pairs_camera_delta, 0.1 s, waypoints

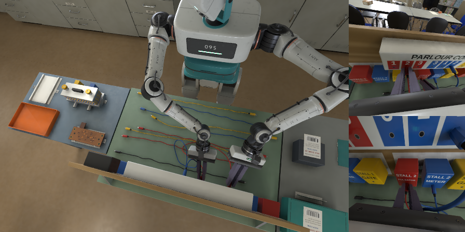R 137 312 971, 2 92 40, -93 -13 35, 13. L 239 280 803, -28 85 44, -96 -29 -6, 13. Base. Camera 1096, -11 -35 -93

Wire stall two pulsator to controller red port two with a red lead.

R: position x=+0 y=-1 z=+0 rotation rx=+0.2 ry=-0.1 rz=+0.3 grip=+4 | L: position x=+0 y=-1 z=+0 rotation rx=+0.2 ry=+0.3 rz=-0.6 grip=+5 | base forward=+0 left=+0 turn_left=+0.0
